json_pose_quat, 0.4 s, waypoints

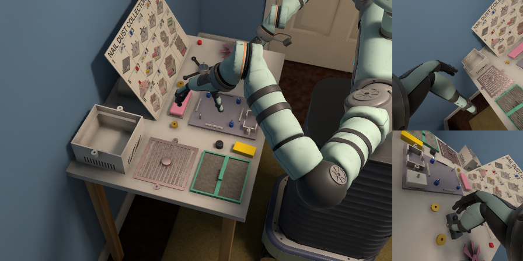R 419 -183 74, 1 2 -100, 75 66 2, 27, tips 12 19 105, 21 59 106, 5 59 105. L 468 308 377, 0 0 -100, -100 0 0, 81, tips 13 10 103, 18 -89 104, 3 -90 105. Base. Camera 287 992 1166, 17 -60 -78, -96 -28 1
{"right": {"position": [0.419, -0.183, 0.074], "rotation": [0.000, -0.410, -0.912, -0.009], "gripper": 0.027, "thumb": [0.012, 0.019, 0.105], "index": [0.021, 0.059, 0.106], "middle": [0.005, 0.059, 0.105]}, "left": {"position": [0.468, 0.308, 0.377], "rotation": [0.002, 0.707, -0.707, 0.000], "gripper": 0.081, "thumb": [0.013, 0.010, 0.103], "index": [0.018, -0.089, 0.104], "middle": [0.003, -0.090, 0.105]}, "base": [0.000, 0.000, 0.000]}

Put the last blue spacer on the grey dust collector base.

{"right": {"position": [0.418, -0.276, 0.066], "rotation": [-0.002, -0.449, -0.893, -0.002], "gripper": 0.028, "index": [0.020, 0.059, 0.106], "middle": [0.005, 0.060, 0.105]}, "left": {"rotation": [0.001, 0.707, -0.707, 0.000]}}
